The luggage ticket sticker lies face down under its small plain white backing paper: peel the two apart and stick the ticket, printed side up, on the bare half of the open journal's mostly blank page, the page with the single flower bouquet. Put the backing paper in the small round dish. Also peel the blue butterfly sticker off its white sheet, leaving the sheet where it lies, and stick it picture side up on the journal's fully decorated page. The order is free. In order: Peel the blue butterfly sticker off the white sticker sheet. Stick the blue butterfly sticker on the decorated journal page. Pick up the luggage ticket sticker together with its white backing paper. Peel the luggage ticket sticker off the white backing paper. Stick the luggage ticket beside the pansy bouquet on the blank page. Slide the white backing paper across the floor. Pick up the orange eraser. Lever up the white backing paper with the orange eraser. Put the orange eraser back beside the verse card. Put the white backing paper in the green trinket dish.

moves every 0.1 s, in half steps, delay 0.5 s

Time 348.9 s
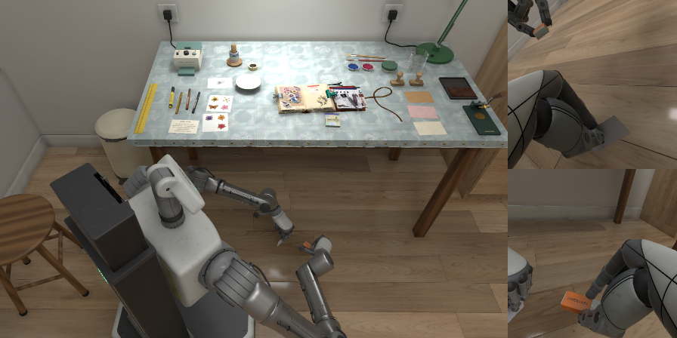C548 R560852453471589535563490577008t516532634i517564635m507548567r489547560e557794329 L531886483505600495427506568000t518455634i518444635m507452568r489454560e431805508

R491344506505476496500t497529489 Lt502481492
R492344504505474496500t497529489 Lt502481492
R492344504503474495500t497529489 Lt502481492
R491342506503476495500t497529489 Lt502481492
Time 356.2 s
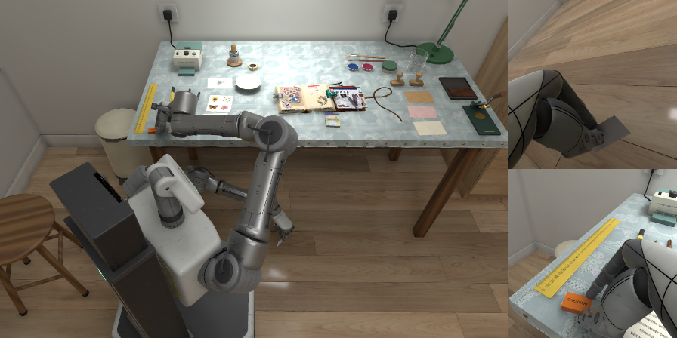C548 R408725504451587490480500598009t515531634i517565636m507548567r489547560e512673435 L531886483505600495427507568000t518455634i518444635m507452568r489454560e432805508

Rt498489500i499513500m500499505r500497506 Lt501480491
Rt498487500m500499509r500497507 Lt501480491
Rt498488500i500505500r500498507 Lt501481492
Rm500500507r500499505 Lt501481492
Rm500499504 Lt501480492
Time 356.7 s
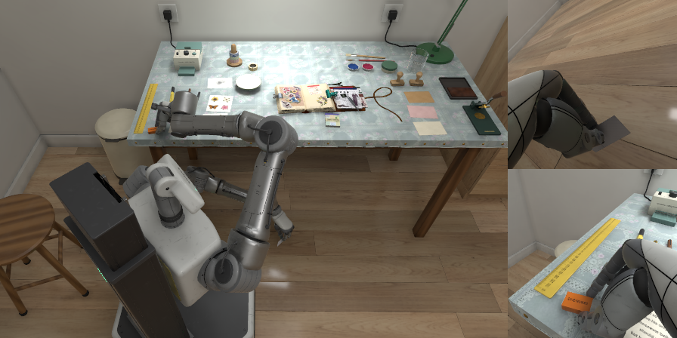C548 R408725504451587490480500598011t515530634i517567635m507548567r489547560e512673435 L531886483505600495427507568000t518455634i518444635m507452568r489454560e432805508

Rt499496501m500500502r500500502 Lt501480492
Rm500500501 Lt501480492
Rt499498501m500501501 Lt501480491
Lt501480491
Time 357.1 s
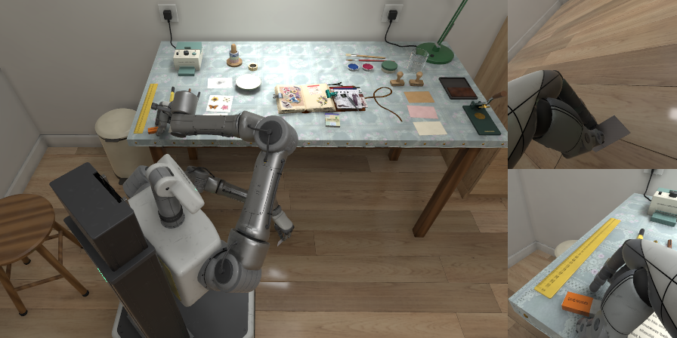C548 R408725504451587490480500598027t514520633i516580635m507547576r489544568e512673435 L531886483505600495427507568000t518455634i518444635m507452568r489454560e432805508

Rt500499501 Lt501480491
R499500497 Lt501480492
R499492497 Lt501480492
R499482497t500499500 Lt501480492
R504468498t500502500 Lt501480491
R511458498t501504500 Lt501480491
R523450499t501505500e515490486 Lt501480491
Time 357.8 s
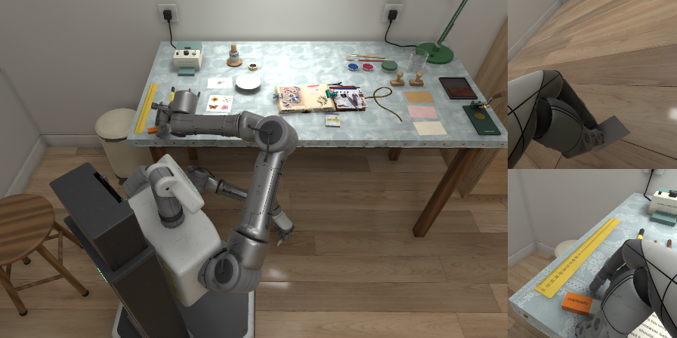C548 R408725504451587490480500598029t513518634i516580636m507547580r489543571e512673435 L531886483505600495427507568000t518455634i518444635m507452568r489454560e432805508

R530446499e517490485 Lt501480492
R528450497 Lt501480492
R523460499 Lt501480492
R513476499 Lt501480491
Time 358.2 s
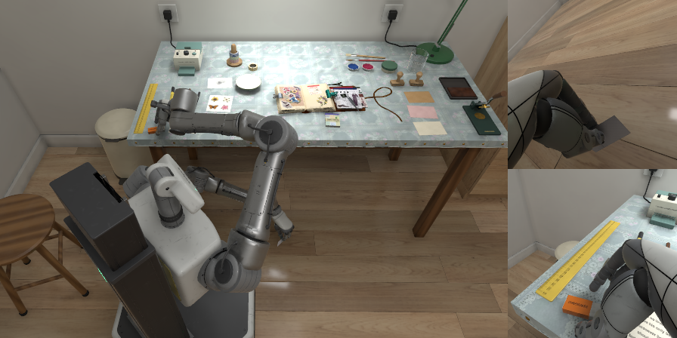C548 R408722504451587490480500598029t513518635i516580636m507547580r489543571e512673434 L531886483505600495427507568000t518455634i518444635m507452568r489454560e431805508

Lt501480491
Lt501480491
R499498497 Lt501480492
R505498496 Lt501480492
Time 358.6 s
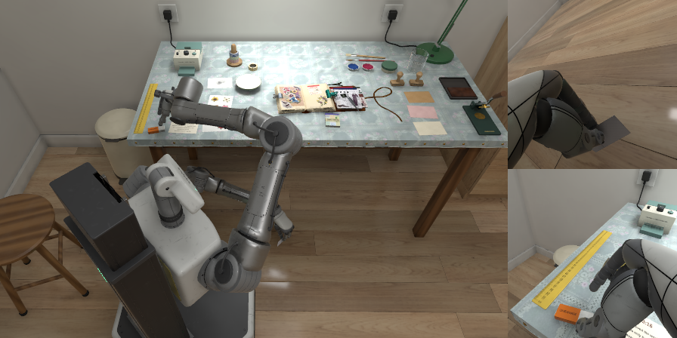C548 R413711504451587490480500598025t514522635i516579636m507547580r489543571e515670431 L531886483505600495427507568000t518455634i518444635m507452568r489454560e432805508

R530494491 Lt501480492
R559492487503500499500 Lt501480491
R581488485503502499500 Lt501480491
R592488482503502499500e572510462 Lt501480491
R606486480e580514453 Lt501480492
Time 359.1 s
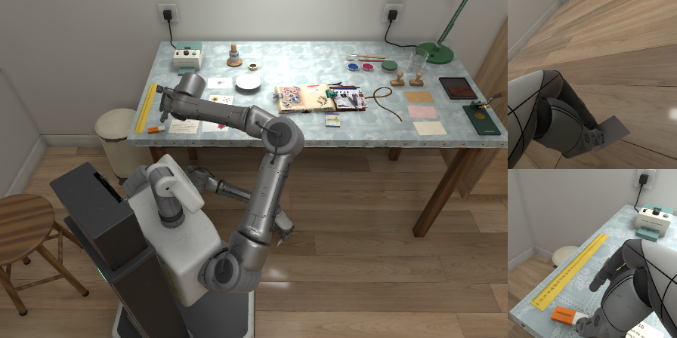C548 R415709504451587490480500598024t514523635i516579636m507547580r489543571e516670431 L531886483505600495427507568000t518455634i518444635m507452568r489454560e432805508

R621486475504500498500 Lt501480492
R629486477504502498500 Lt501480492
R631484475504502498500 Lt501480491
R632486473502502497500e577532436 Lt501480491
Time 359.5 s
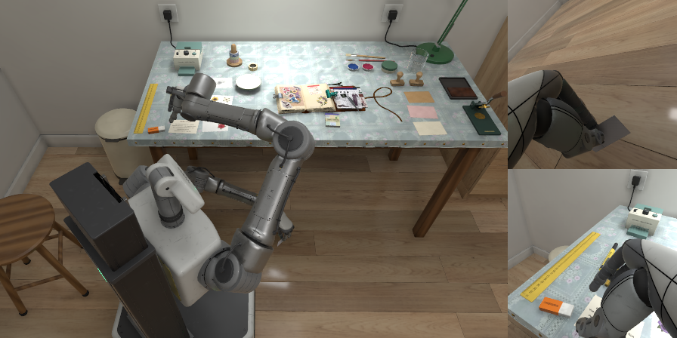C548 R425707503451587492481498598024t514523635i516579636m507547580r489543571e525671427 L531886483505600495427507568000t518455634i518444635m507452568r489454560e432805508

R631486471502502497500e570532432 Lt501480491
R630488465502502497500e568534428 Lt501480492
R629490459505502496500e563536425 Lt501480492
R627494451505502496500e557534416 Lt501480492
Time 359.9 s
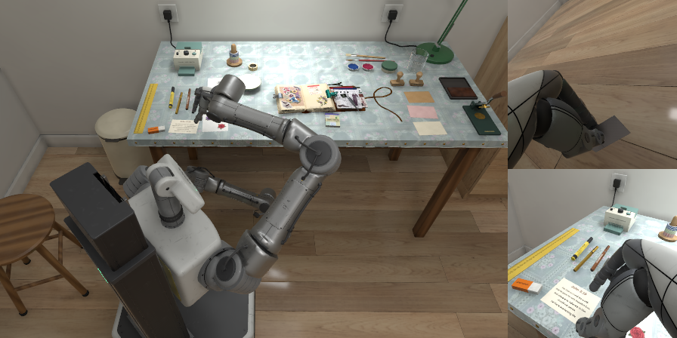C548 R449705499451587495482495598024t514523635i516579636m507547580r489543571e543675415 L531886483505600495427507568000t518455634i518444635m507452568r489454560e431805508

R626496443505504496500 Lt501480491
R624498434504506493500 Lt501480491
R623500429506506492500 Lt501480491
R622504428506506492500e531534398 Lt501480491
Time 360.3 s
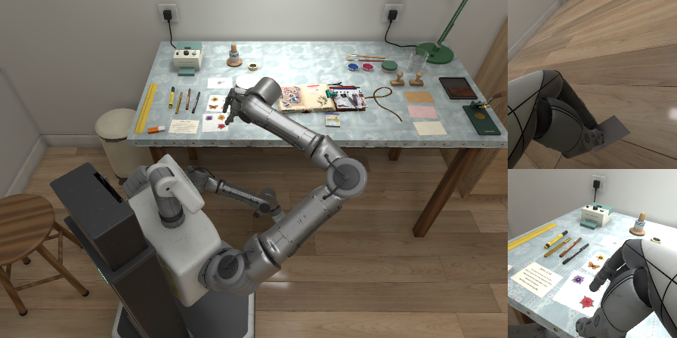C548 R476702493452588498484493598024t514523635i516579636m507547580r489543571e558681401 L531886483505600495427507568000t518455634i518444635m507452568r489454560e431805508

R619510428506506495500e524534398 Lt501480492
R611520433506506495500e517536403 Lt501480492
R602536439506506495500e512540411 Lt501480492
R589554447503508495500e506538417 Lt501480491
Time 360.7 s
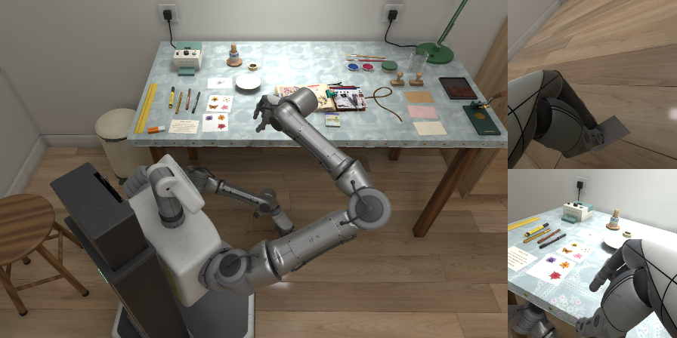C548 R503702483455589504487489599024t514523635i516579636m507547580r489543571e569688381 L531886483505600495427507568000t518455634i518444635m507452568r489454560e431805508

R579570455503510495500 Lt501480491
R566588463505510496500 Lt501480491
R557602469504510498500 Lt501480491
R550612473504512498500 Lt501480492
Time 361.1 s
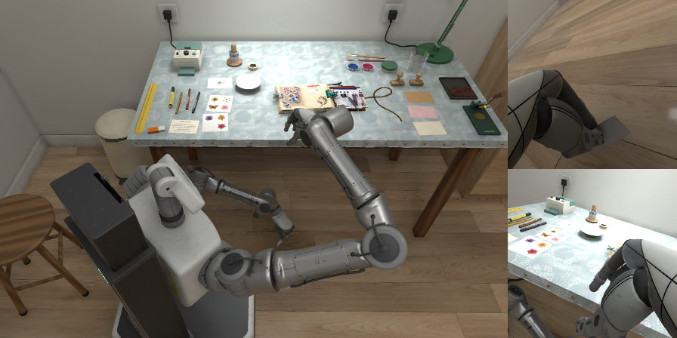C548 R527704468459590511491484598024t514523635i516579636m507547580r489543571e575696359 L531886483505600495427507568000t518455634i518444635m507452568r489454560e431804508

R545614477504512498500 Lt501480492
R538606480504510498500e494530459 Lt501480492
R531594483504508498500 Lt501480491
R527580485504508498500 Lt501480491
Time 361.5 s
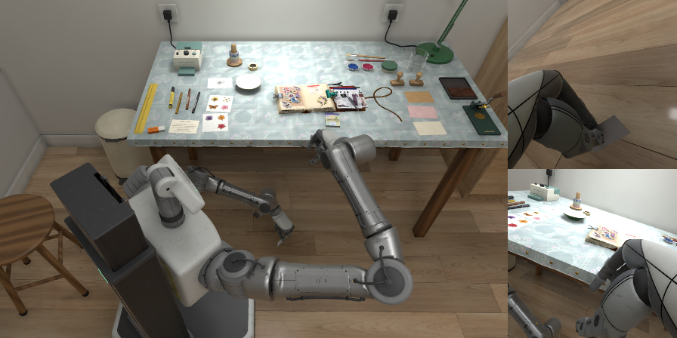C548 R545719459462591517497480598024t514523635i516579636m507547580r489543571e575704342 L531886483505600495427506568000t518455634i518444635m507452568r489454560e431805508

R523568487501508498500 Lt501480491
R513538492 Lt501480491
R502512497 Lt501480492
Lt501480492
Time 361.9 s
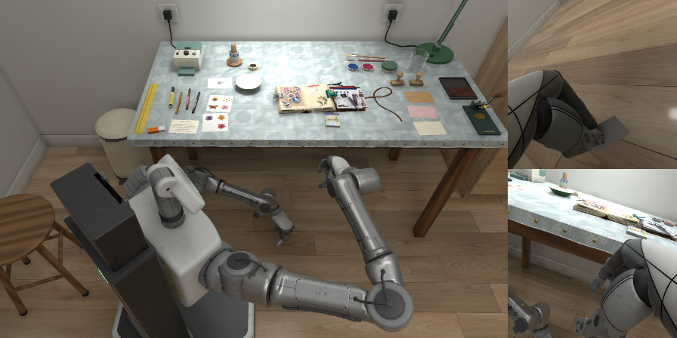C548 R555742454464591523505477597024t514523635i516579636m507547580r489543571e574712331 L531886483505600495427506568000t518455634i518444635m507452568r489454560e431805508

Lt501480492
Lt501480491
Lt501480491
R498496503 Lt501480491
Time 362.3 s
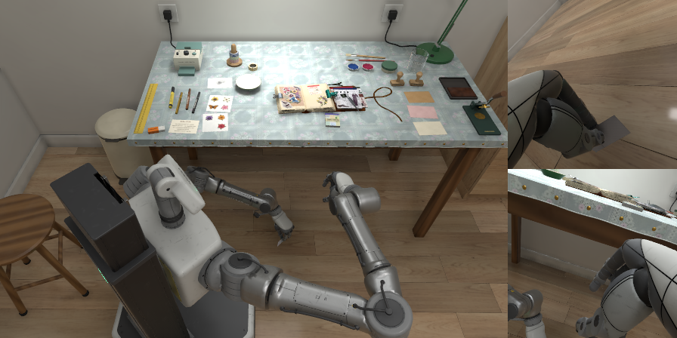C548 R560756452466590526509476597024t514523635i516579636m507547580r489543571e574716326 L531886483505600495427506568000t518455634i518444635m507452568r489454560e431805508

Lt501480491
Lt501480492
R497498501 Lt501480492
Lt501480492
Lt501480491
Lt501480491e498510489
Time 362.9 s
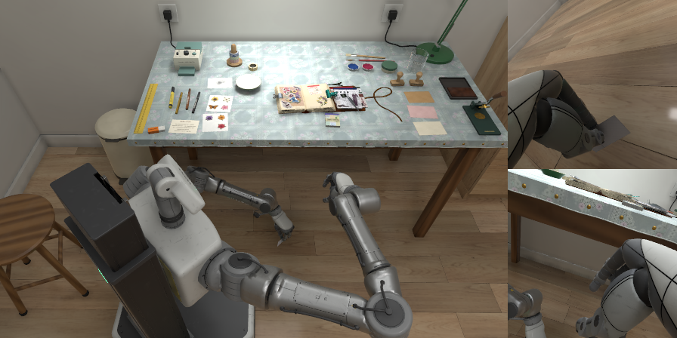C548 R560756452466591526509476597024t514523635i516579636m507547580r489543571e574716327 L531886483505600495427506568000t518455634i518444635m507452568r489454560e431805508

Lt501480491e490530469
Lt501480491e487544452
Lt501480492e489548444
Lt501480492e494546441
Lt501480492e499542437
Lt501480491e502530448
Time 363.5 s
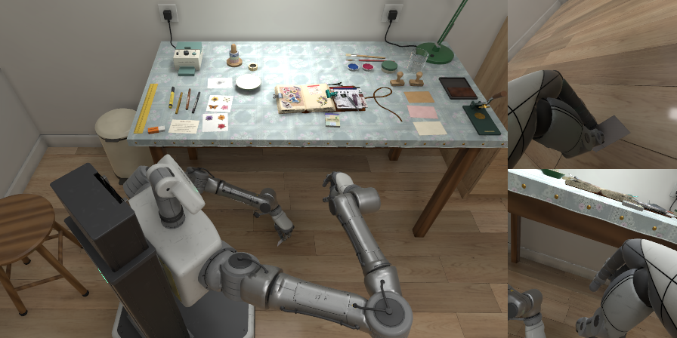C548 R560756452466591526509476597024t514523635i516579636m507547580r489543571e574716327 L531886483505600495427507568000t518455634i518444635m507452568r489454560e431805508

Lt501480491
Lt501480491
Lt501480491
Lt501480492
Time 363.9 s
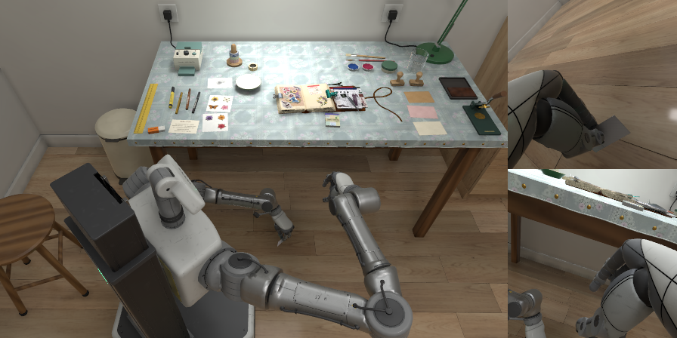C548 R560756452466591526509476597024t514523635i516579636m507547580r489543571e574716327 L531886483505600495427507568000t518455634i518444635m507452568r489454560e429815497

Lt501480492
R497492501e501494503 L500492500t501480492e501494498
R497480501e501480503 L500480500t501480491e501482498
R498464499e502468501 L500464500t501480491e501466498
R498450499e502458501 L500450500t501480491e499456502
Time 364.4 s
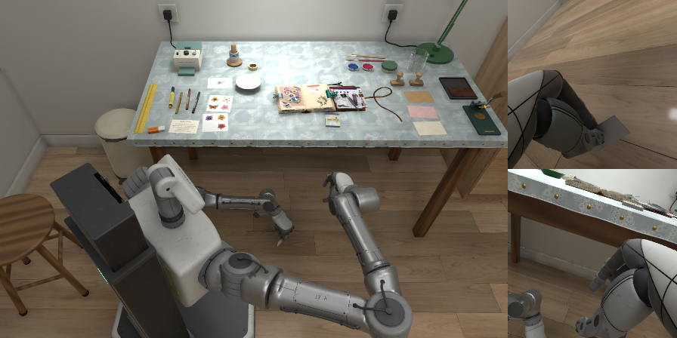C548 R560756452466591526509476597024t514523635i516579636m507547580r489543571e574716327 L531886483505600495427507568000t518455634i518444635m507452568r489454560e429818491

R498442499e501454503 L500444500t501480491e498454503
R497448501e501458503 L498450499t501480491e499456502
R499456502e502460504 L497456501t501480492e501458498
R499458502e502460504 L500458500t501480492e501458498
R497456501e502460501 L500456500t501480492e503458499
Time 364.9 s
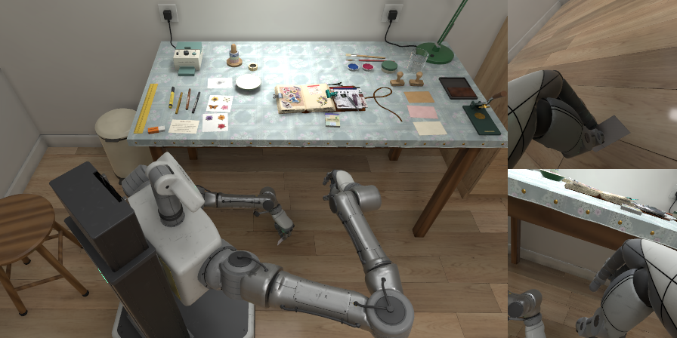C548 R560752452466591526509476597024t514523635i516579636m507547580r489543571e574712327 L531882483505600495427507568000t518455634i518444635m507452568r489454560e429815491

R497456501e502460501 L500456500t501480491e503458499
R498458499e502460501 L497458501t501480491e501458498
R498466499e502462501 L498466499t501480491e504458498
R497480501e502474501 L500480500t501480491e505468496
